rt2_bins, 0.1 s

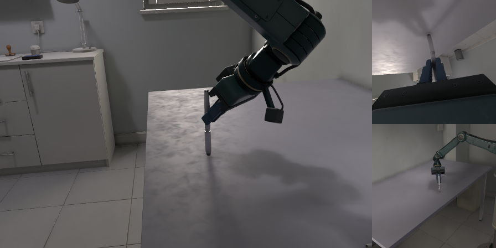R 486 -147 94, 2 71 -70, -100 3 0, 11. Camera -33 -518 311, 72 61 -34, 63 -77 -5

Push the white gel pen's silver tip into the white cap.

0 127 128 126 128 128 128 255
